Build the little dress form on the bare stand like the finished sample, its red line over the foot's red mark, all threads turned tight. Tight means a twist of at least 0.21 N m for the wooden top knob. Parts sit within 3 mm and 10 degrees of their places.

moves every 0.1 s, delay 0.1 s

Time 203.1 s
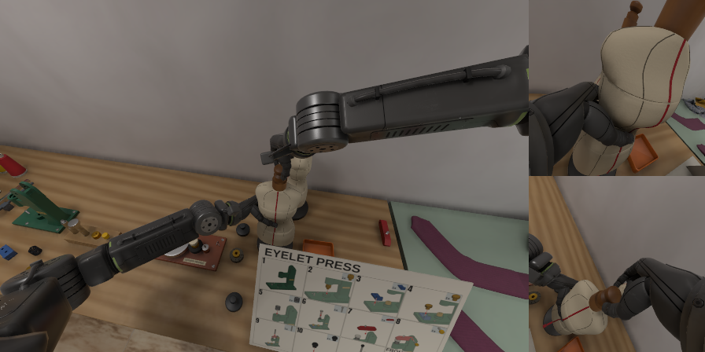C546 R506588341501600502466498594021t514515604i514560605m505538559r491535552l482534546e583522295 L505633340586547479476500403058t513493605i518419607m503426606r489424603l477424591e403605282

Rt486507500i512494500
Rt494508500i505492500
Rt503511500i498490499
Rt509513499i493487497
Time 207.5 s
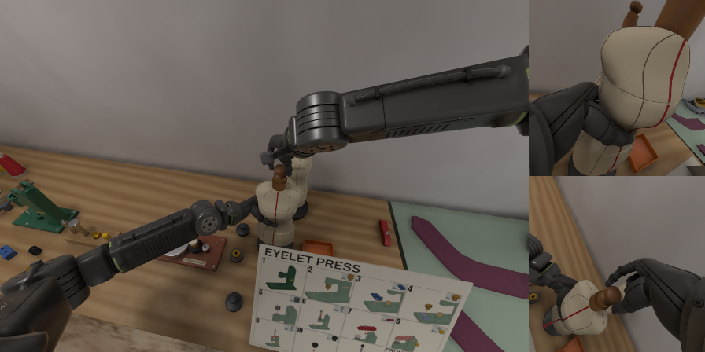C546 R506588341501600502466498594008t499524605i527550605m505538559r491535552l482534546e583522295 L505633340586547479476500403058t512493605i518419607m503426606r489424603l477424591e403605282

Ri494491497
Rt511508499
Rt511509498i493492496
Rt512509498i493491496
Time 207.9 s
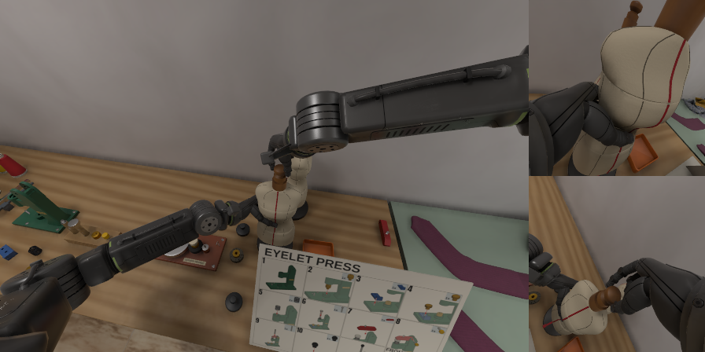C546 R506587341501600502466498594009t501522605i525551606m505538559r491535552l482534546e583522295 L505633340586547479476500403058t512493605i518419607m503426606r489424603l477424591e403605282

Rt512510497i492491496
Rt512511497
Rt511513497i495489496
Ri497488496
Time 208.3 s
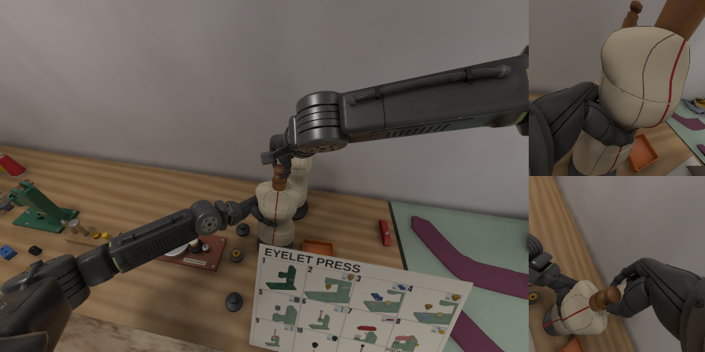C546 R506588341501600502466498594015t508519605i517555606m505538559r491535552l482534546e583522295 L505633340586547479476500403058t512493605i518419607m503426606r489424603l477424591e403605282

Rt504500500i497500500
Rt502497500i498503500
Rt501496500i499504500
Rt498497499i503503499
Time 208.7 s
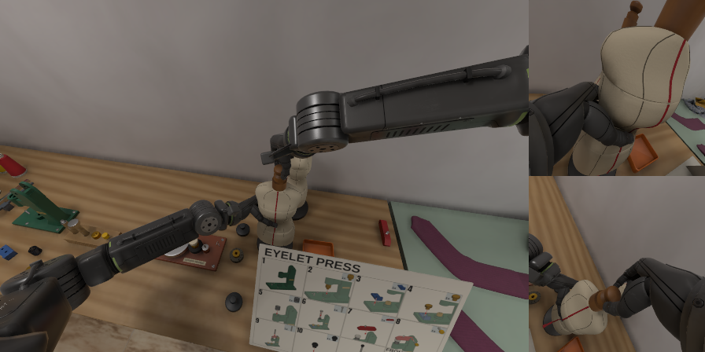C546 R506588341501600502466498594018t513517605i513557606m505538559r491535552l482534546e583522295 L505633340586547479476500403058t512493605i518419607m503426606r489424603l477424591e403605282

R501500499t491500500i509500500
Rt486504500i514496500
Rt486507500i513494500
Rt493508500i507493500
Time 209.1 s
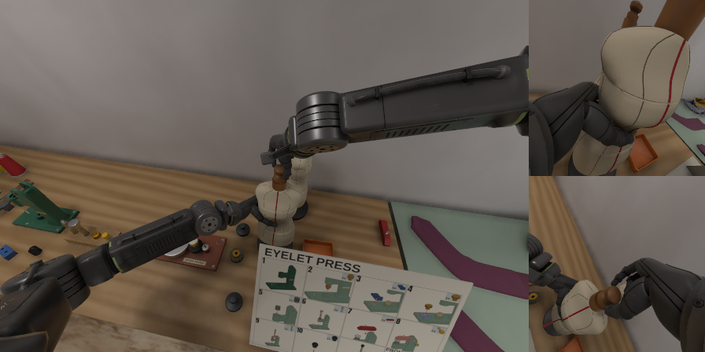C546 R506588341501600502466498594020t506516605i521559606m505538559r491535552l482534546e583522295 L505633340586547479476500403058t512493605i518419607m503426606r489424603l477424591e403605282

Rt501510500i499491499
Rt508512499i494488497
Rt509512498i493488496
Rt510508499i494491497
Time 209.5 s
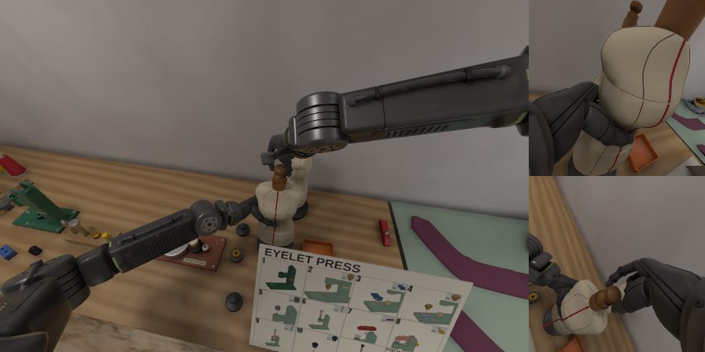C546 R506588341501600502466498594008t500524605i527550605m505538559r491535552l482534546e583522295 L505633340586547479476500403058t512493605i518419607m503426606r489424603l477424591e403605282

Rt510508499
Rt511508499i493491497
Rt512509498i493491496
Rt512510498i492491496
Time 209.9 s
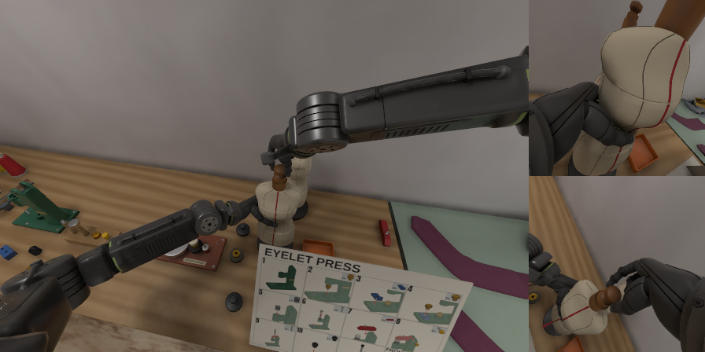C546 R506588341501600502466498594010t502522605i525551606m505538559r491535552l482534546e583522295 L505633340586547479476500403058t512493605i518419607m503426606r489424603l477424591e403605282

Rt512511497i493490496
Rt511512497i494489496
Rt509513496i496488496
Rt507514496
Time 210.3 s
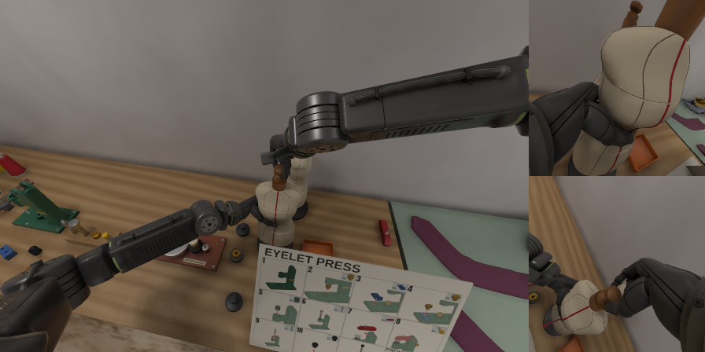C546 R506588341501600502466498594016t511519605i515556606m505538559r491535552l482534546e583522295 L505633340586547479476500403058t512493605i518419607m503426606r489424603l477424591e403605282

Rt503499500i498502500
Rt501496500i499504500
Rt499496500i501504500
Rt494498500i507501500
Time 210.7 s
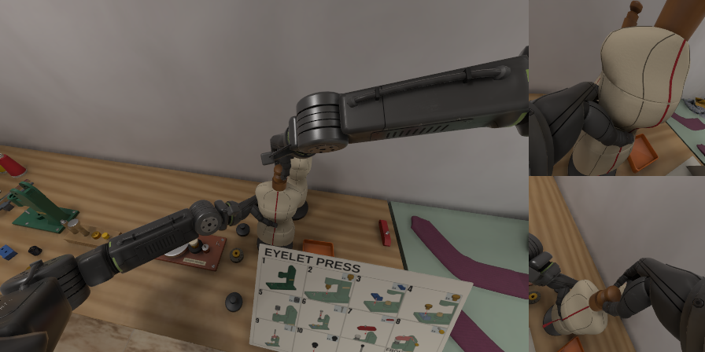C546 R506588341501600502466498594019t514517605i512558606m505538559r491535552l482534546e583522295 L505633340586547479476500403058t512493605i518419607m503426606r489424603l477424591e403605282

Rt487502500i512498500
Rt485506500i514494500
Rt489508500i509493500
Rt498509500i503492499
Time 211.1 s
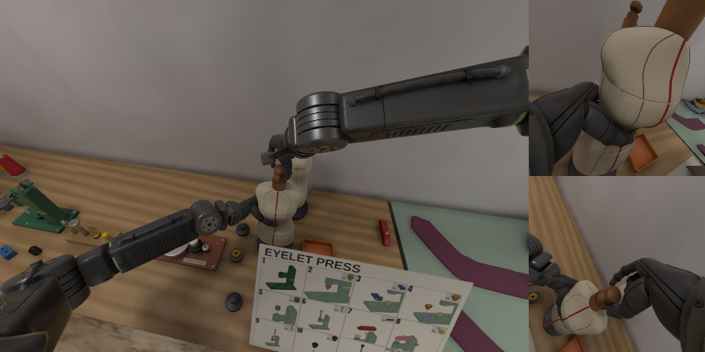C546 R506588341501600502466498594018t502517605i524557606m505538559r491535552l482534546e583522295 L505633340586547479476500403058t512493605i518419607m503426606r489424603l477424591e403605282

Rt506512499i496489497
Rt509513498i493488496
Rt511508499i494491497
Ri494491497
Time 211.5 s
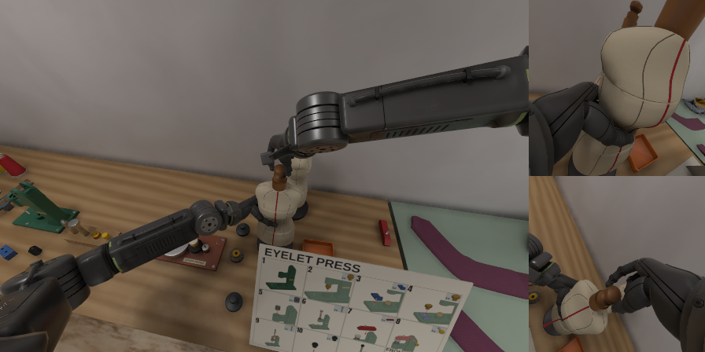C546 R506588341501600502466498594007t500524604i526550605m505538559r491535552l482534546e583522295 L505633340586547479476500403058t512493605i518419607m503426606r489424603l477424591e403605282

Rt511508499i494491497
Rt511509498i493491497
Rt512509498i493491497
Rt512510497i492491496
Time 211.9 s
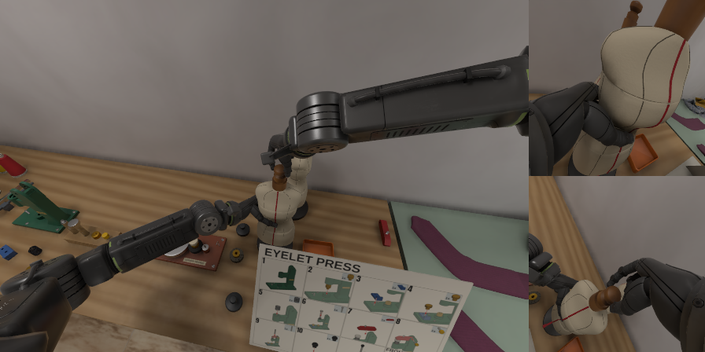C546 R506588341501600502466498594011t503522605i524552606m505538559r491535552l482534546e583522295 L505633340586547479476500403058t512493605i518419607m503426606r489424603l477424591e403605282

Rt511512497i493490496
Rt511513497
Ri498488497
Rt504500500i498500500
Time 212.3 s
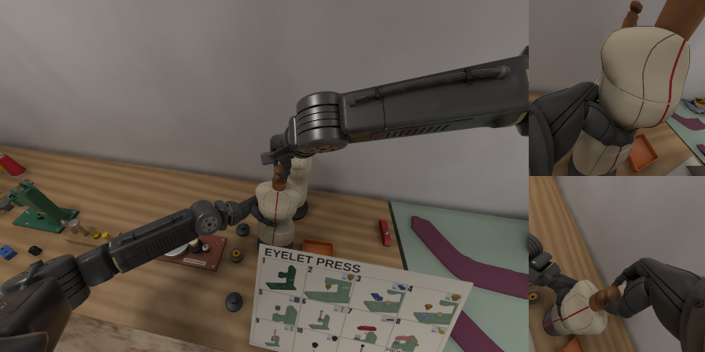C546 R506588341501600502466498594016t511519605i515556606m505538559r491535552l482534546e583522295 L505633340586547479476500403058t512493605i518419607m503426606r489424603l477424591e403605282

Rt502497500i498503500
Rt501496499i499504499
Rt496498499i503502499
Rt490500500i510500500
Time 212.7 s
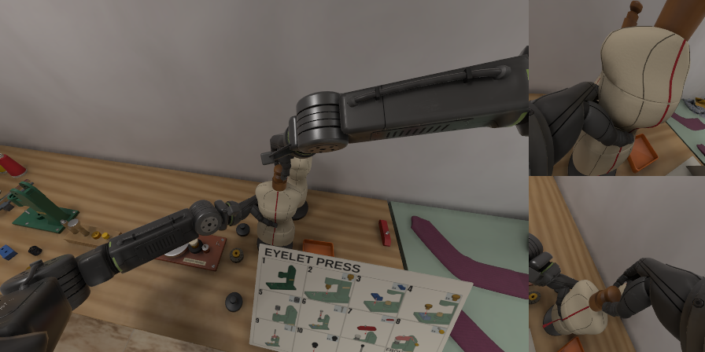C546 R506588341501600502466498594020t514516605i513559606m505538559r491535552l482534546e583522295 L505633340586547479476500403058t512493605i518419607m503426606r489424603l477424591e403605282

Rt485504500i514496500
Rt487507500i513494500
Rt494509500i505492500
Rt503511500i498490499
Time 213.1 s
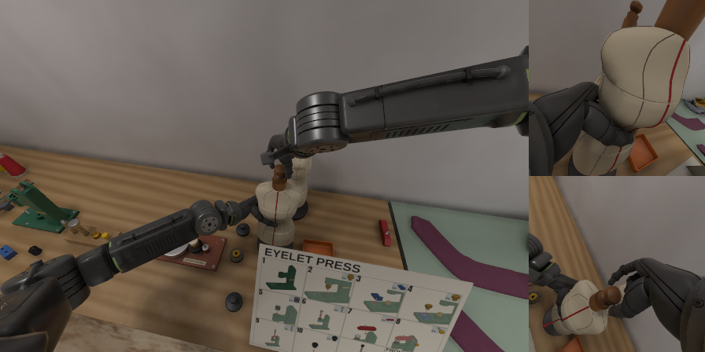C546 R506588341501600502466498594014t499520604i528555605m505538559r491535552l482534546e583522295 L505633340586547479476500403058t512493605i518419607m503426606r489424603l477424591e403605282

Rt508512499i493487497
Rt511509499
Ri494491497
Rt511508499i494491497
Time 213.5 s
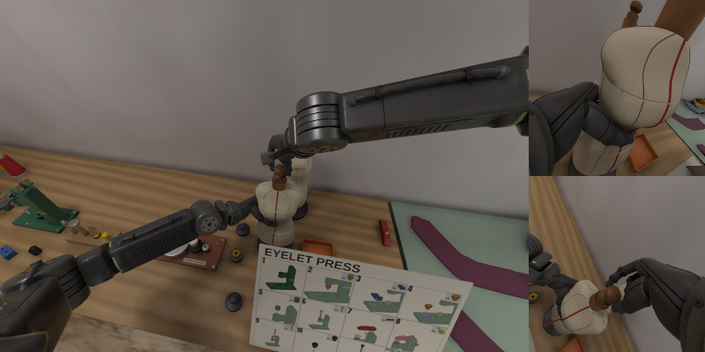C546 R506588341501600502466498594008t500524604i527550606m505538559r491535552l482534546e583522295 L505633340586547479476500403058t512493605i518419607m503426606r489424603l477424591e403605282

Ri493491496
Rt512509498i493491496
Rt512510498i492491496
Rt513511497i493490496
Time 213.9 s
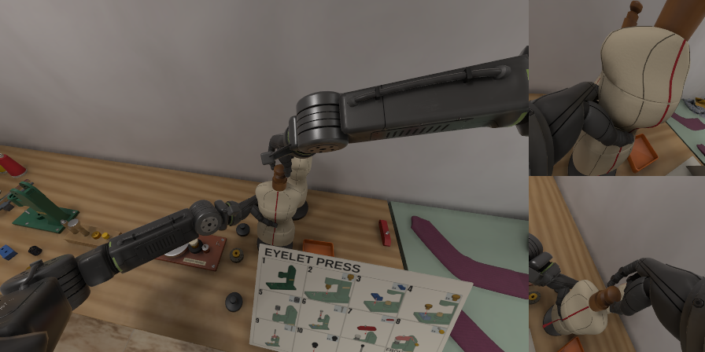C546 R506588341501600502466498594011t503522605i523553606m505538559r491535552l482534546e583522295 L505633340586547479476500403058t512493605i518419607m503426606r489424603l477424591e403605282

Rt512512497i494489496
Ri496488496
Rt505501499i497500499
Rt502498500i498502500
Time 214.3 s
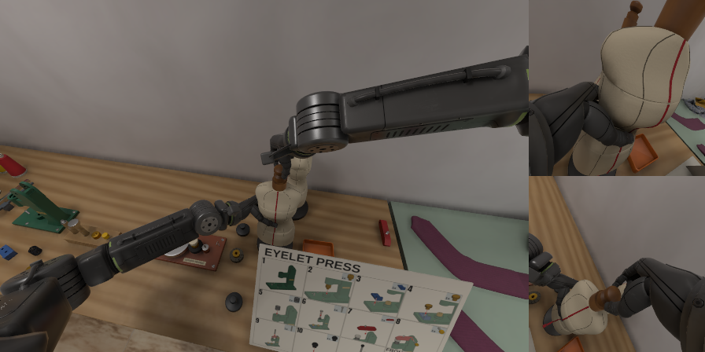C546 R506588341501600502466498594016t512519605i514556606m505538559r491535552l482534546e583522295 L505633340586547479476500403058t512493605i518419607m503426606r489424603l477424591e403605282

Rt501496500i499504500
Rt499497500i502503500
Rt493499500i508501500
Rt486503500i513497500
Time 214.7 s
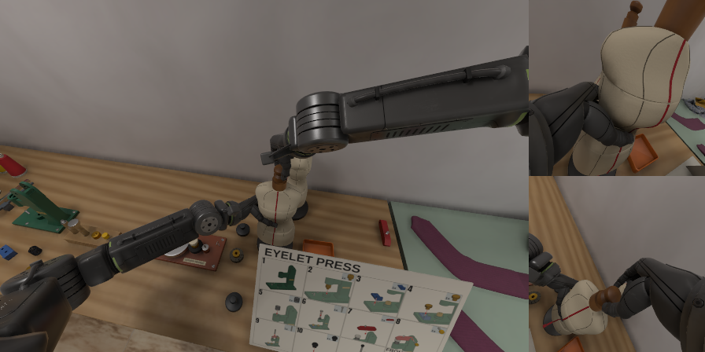C546 R506588341501600502466498594021t514515605i513560606m505538559r491535552l482534546e583522295 L505633340586547479476500403058t512493605i518419607m503426606r489424603l477424591e403605282

Rt485506500i514494500
Rt491508500i508493500
Rt500510500i501491499
Rt507512499i495488497
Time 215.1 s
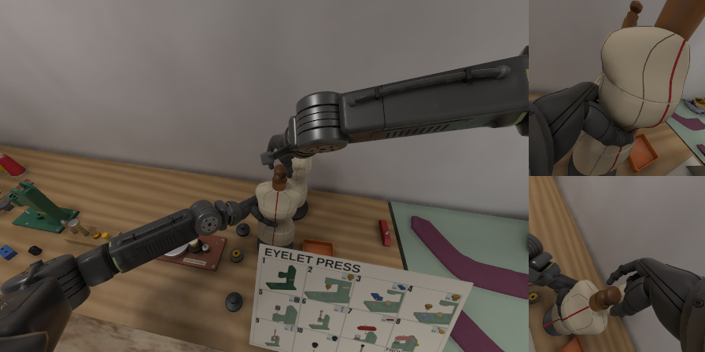C546 R506588341501600502466498594014t498520605i528555606m505538559r491535552l482534546e583522295 L505633340586547479476500403058t512493605i518419607m503426606r489424603l477424591e403605282

Rt509512498i493487496 Lt502472495i500504501
Rt510508499i494491497
Rt510508499i493491497
Rt511508499i493492497
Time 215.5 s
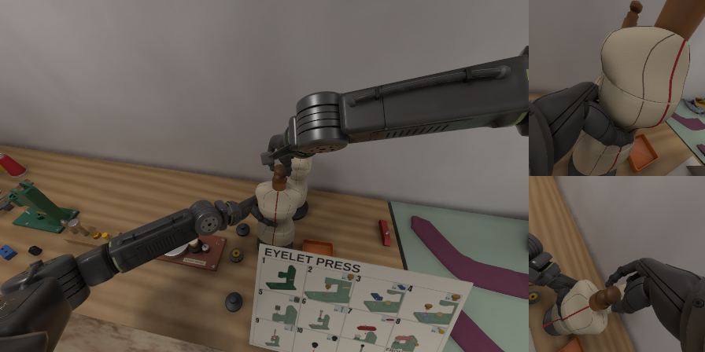C546 R506588341501600502466498594008t500523604i526550605m505538559r491535552l482534546e583522295 L505633340586547479476500403058t512493605i517419607m503426606r489424603l477424591e403605282

Rt512509498i493491496
Rt512510497i493491496
Rt512511497i493490496
Rt511512497i494489496
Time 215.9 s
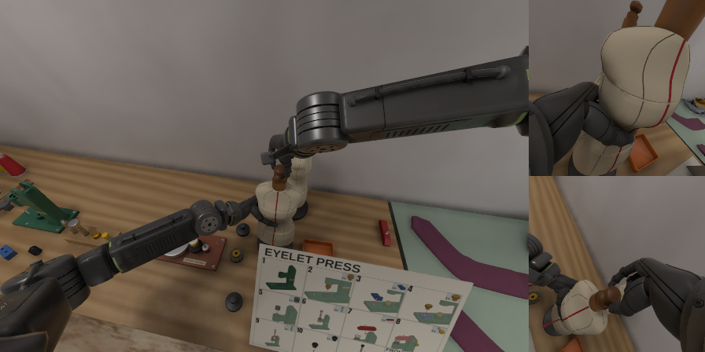C546 R506588341501600502466498594013t505520605i521554606m505538559r491535552l482534546e583522295 L505633340586547479476500403058t512493605i517419607m503426606r489424603l477424591e403605282

Rt510513497i496488496
hold
Rt503500500i498501500
Rt502496499i499504500
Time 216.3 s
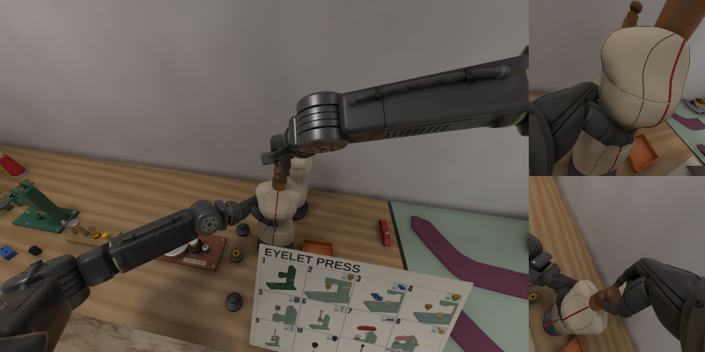C546 R506588341501600502466498594016t513519605i513556606m505538559r491535552l482534546e583522295 L505633340586547479476500403058t512493605i517419607m503426606r489424603l477424591e403605282

Rt500496500i500504500
R500500499t495498500i505502500
Rt488501500i511499500
Rt485506500i514495500
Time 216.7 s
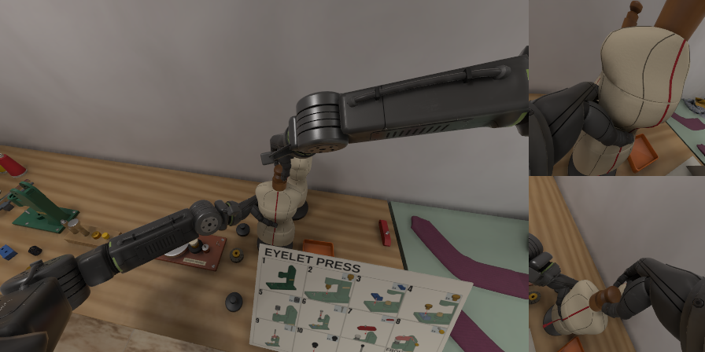C546 R506588341501600502466498594021t513515605i514560606m505538559r491535552l482534546e583522295 L505633340586547479476500403058t512493605i517419607m503426606r489424603l477424591e403605282

Rt488508500i511493500
Rt496509500i504492499
Rt504511499i497489498
Rt509512499i493487497
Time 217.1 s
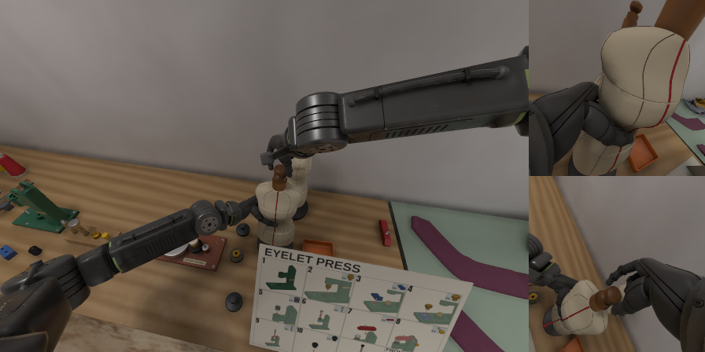C546 R506588341501600502466498594011t498522605i528553606m505538559r491535552l482534546e583522295 L505633340586547479476500403058t512493605i517419607m503426606r489424603l477424591e403605282

Rt511509499i494491497
hold
Rt511508499i494492497
Rt511509498i493492496
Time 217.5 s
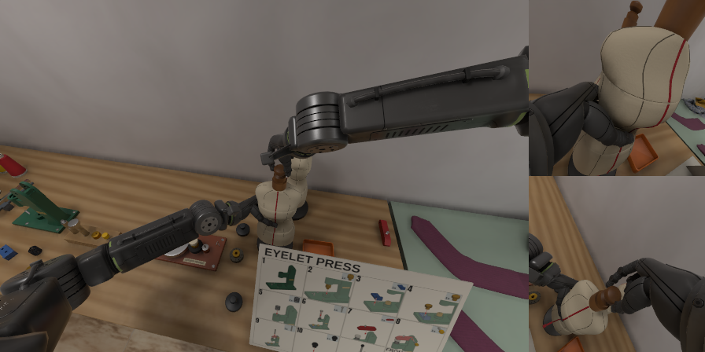C546 R506588341501600502466498594009t501523605i526550605m505538559r491535552l482534546e583522295 L505633340586547479476500403058t512493605i517419607m503426606r489424603l477424591e403605282

Rt512509498i493492496
Rt512510497i493491496
Rt512511497i494490496
Rt511512497i494489497
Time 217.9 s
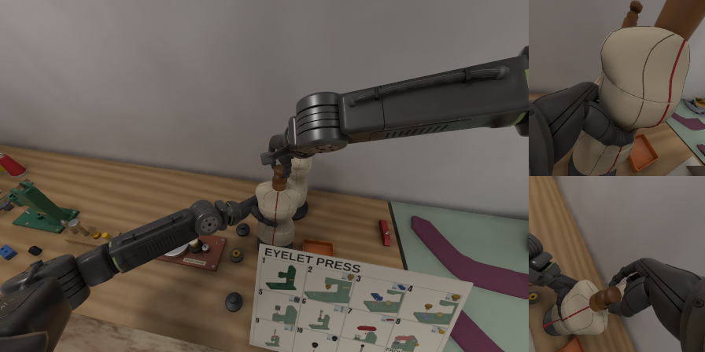C546 R506588341501600502466498594014t505520605i520554605m505538559r491535552l482534546e583522295 L505633340586547479476500403058t512493605i517419607m503426606r489424603l477424591e403605282

Rt509513497
Rt504501500i497500500
Rt502498500i499503500
Rt501496500i499504500
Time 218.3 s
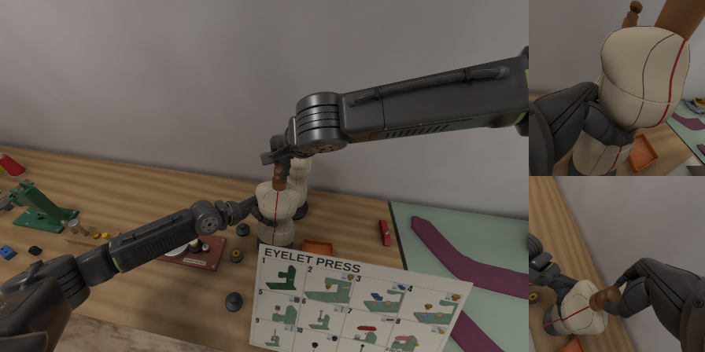C546 R506588341501600502466498594016t513518605i513556606m505538559r491535552l482534546e583522295 L505633340586547479476500403058t512493605i517419607m503426606r489424603l477424591e403605282

Rt498498499i503503499
Rt491500500i509500500
Rt486504500i514496500
Rt486506500i513494500
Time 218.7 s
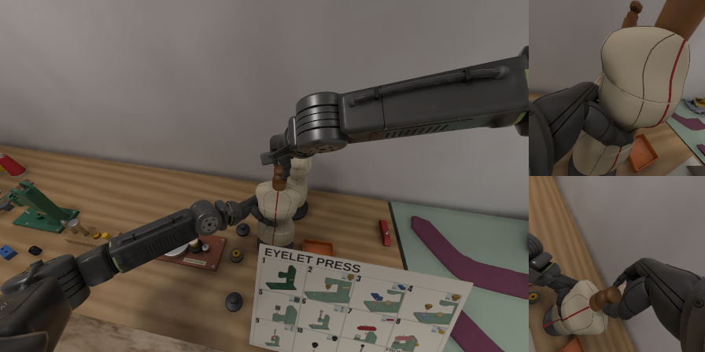C546 R506588341501600502466498594021t511515604i516560605m505538559r491535552l482534546e583522295 L505633340586547479476500403058t512493605i517419607m503426606r489424603l477424591e403605282

Rt493508500i507493500
Rt501510500i499490499
Rt507512499i494488497
Rt509512498i493488496
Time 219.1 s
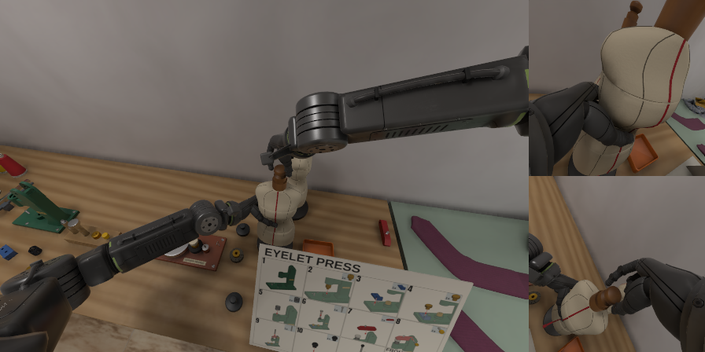C546 R506588341501600502466498594010t499523605i528552606m505538559r491535552l482534546e583522295 L505633340586547479476500403058t512493605i517419607m503426606r489424603l477424591e403605282

Rt510509499i494491497
Rt511508499
Rt511508499i493492497
Rt512509498i493492496
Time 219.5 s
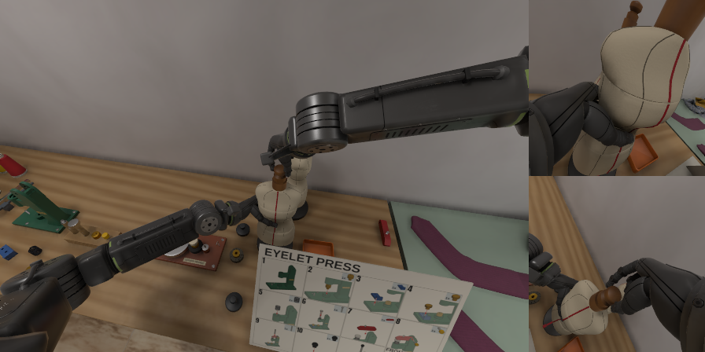C546 R506588341501600502466498594009t501523604i525550606m505538559r491535552l482534546e583522295 L505633340586547479476500403058t512493605i517419607m503426606r489424603l477424591e403605282

Rt512510498i493491496
Rt512511497i494490496
Rt511512497i494489496
Rt510513496
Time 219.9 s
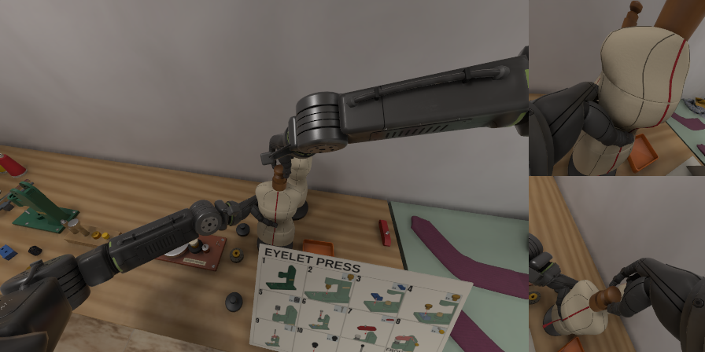C546 R506588341501600502466498594014t507519605i519554606m505538559r491535552l482534546e583522295 L505633340586547479476500403058t512493605i517419607m503426606r489424603l477424591e403605282

Rt508514497
Rt503499500i498502500
Rt502496500i499504500
Rt499497500i500504500
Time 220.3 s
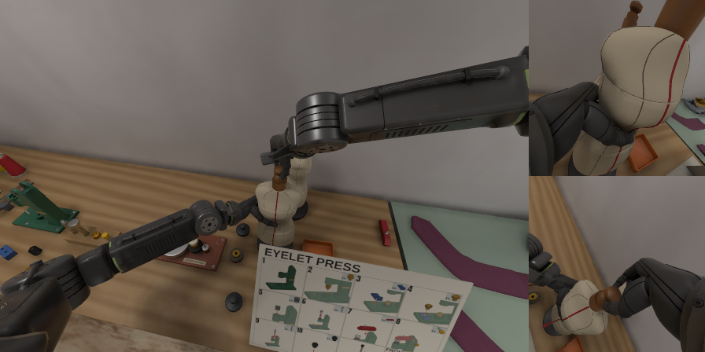C546 R506588341501600502466498594017t514518605i513556606m505538559r491535552l482534546e583522295 L505633340586547479476500403058t512493605i517419607m503426606r489424603l477424591e403605282

Rt493498500i506502500
R501500499t487502500i512498500
Rt485506500i514494500
Rt490508500i510493500
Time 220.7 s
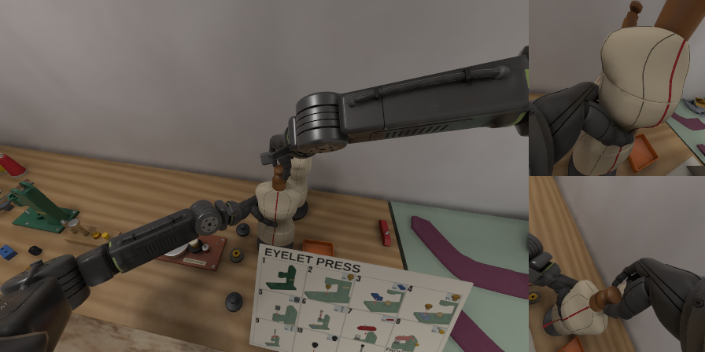C546 R506588341501600502466498594021t508515605i519559606m505538559r491535552l482534546e583522295 L505633340586547479476500403058t512493605i517419607m503426606r489424603l477424591e403605282

Rt498509499i502491499
Rt506512499i496489498
Rt509513498i493488496
Rt510509499i494491497
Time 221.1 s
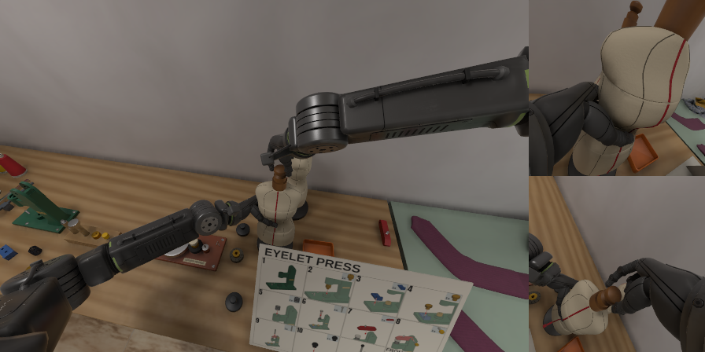C546 R506588341501600502466498594008t499523604i527550605m505538559r491535552l482534546e583522295 L505633340586547479476500403058t512493605i517419607m503426606r489424603l477424591e403605282

Rt510508499i494491497
Rt511508499i494492497
Rt511509498i493492496
Rt512509498i492491496
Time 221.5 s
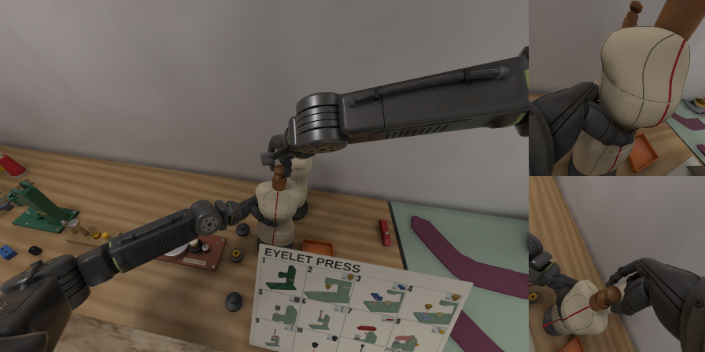C546 R506588341501600502466498594009t501522604i525551606m505538559r491535552l482534546e583522295 L505633340586547479476500403058t512493605i517419607m503426606r489424603l477424591e403605282

Rt513510497i493491496
Ri494490496
Rt510513497i495489496
Rt509513497
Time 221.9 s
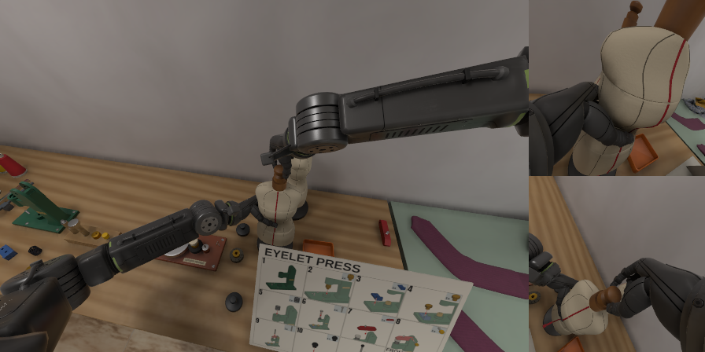C546 R506588341501600502466498594015t509519604i517555606m505538559r491535552l482534546e583522295 L505633340586547479476500403058t512493605i517419607m503426606r489424603l477424591e403605282

Rt504500500i497500500
Rt502497500i499503500
Rt501496500i500504500
Rt496498500i504502500
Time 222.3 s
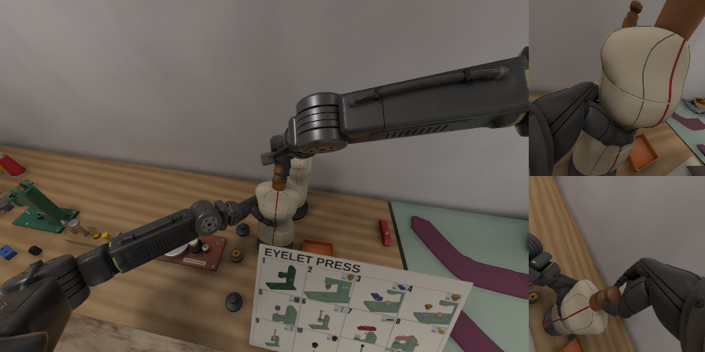C546 R506588341501600502466498594018t514517605i512557606m505538559r491535552l482534546e583522295 L505633340586547479476500403058t512493605i517419607m503426606r489424603l477424591e403605282

Rt490501500i511500500
Rt485505500i514496500
Rt486507500i512494500
Rt494508499i505492499
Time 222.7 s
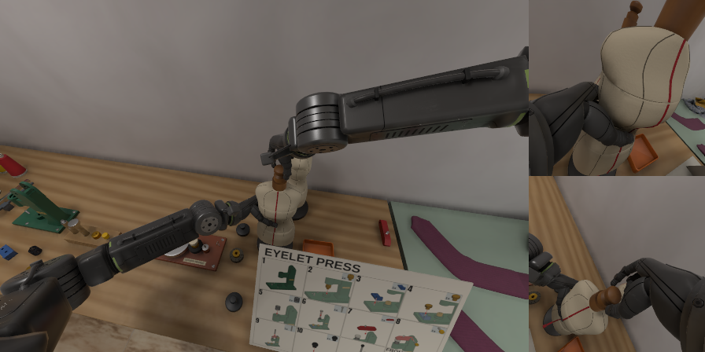C546 R506588341501600502466498594019t505517605i522558606m505538559r491535552l482534546e583522295 L505633340586547479476500403058t512493605i517419607m503426606r489424603l477424591e403605282

Rt503511499i498490498
Rt509512499i494487497
Rt511509500i494490498
hold
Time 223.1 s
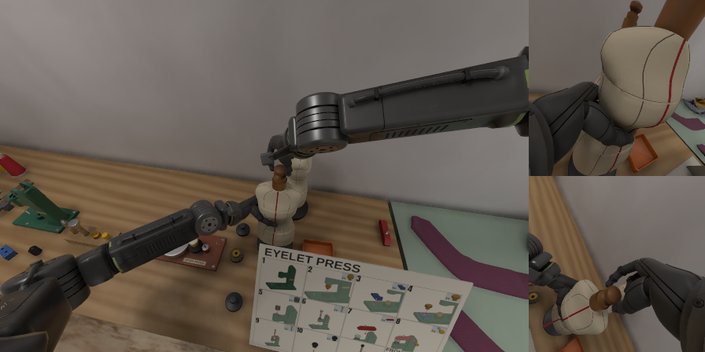C546 R506588341501600502466498594007t499524604i527550605m505538559r491535552l482534546e583522295 L505633340586547479476500403058t512493605i517419607m503426606r489424603l477424591e403605282

Rt511508499i494492497
Rt511508498i493492496
Rt512509498i492492496
Rt513510497i493491496
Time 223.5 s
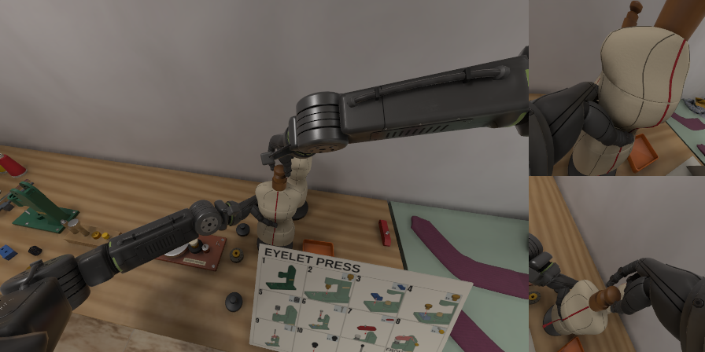C546 R506588341501600502466498594010t502522605i524551606m505538559r491535552l482534546e583522295 L505633340586547479476500403058t512493605i517419607m503426606r489424603l477424591e403605282

Rt512511497i493490496
Rt512512497
Ri496488496
Rt505501500i497500500
